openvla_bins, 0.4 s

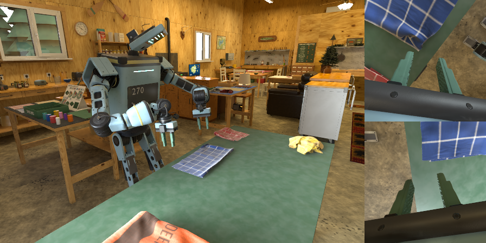R -70 119 1139, 13 97 21, 87 -1 -48, 40. L 140 37 1399, 15 97 18, -94 8 34, 40. Base. Camera 1374, -2 -96 -29

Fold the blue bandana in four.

128 128 128 129 127 129 93 128 128 128 128 127 129 93 136 129 128
